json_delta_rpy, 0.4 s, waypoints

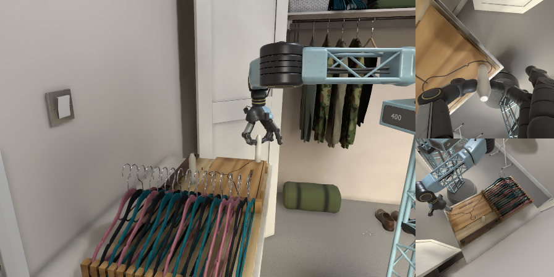R 411 -524 120, -5 0 -100, -97 -22 5, 20, tips 0 -25 157, 30 95 176, 0 18 159, -30 95 176. Base. Camera 948 653 541, -23 -93 -30, -97 25 -1

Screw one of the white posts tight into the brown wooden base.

{"arm": {"position": {"x": -1.9, "y": 1.8, "z": -2.3}, "rotation": {"roll": 0.1, "pitch": 0.0, "yaw": -38.9}, "grip": 0.04, "thumb": {"thumb_x": 0.0, "thumb_y": 12.0, "thumb_z": -4.6}, "index": {"index_x": 0.0, "index_y": 0.0, "index_z": 0.1}, "middle": {"middle_x": 0.0, "middle_y": -18.9, "middle_z": -9.5}, "ring": {"ring_x": 0.0, "ring_y": 0.0, "ring_z": 0.1}}}
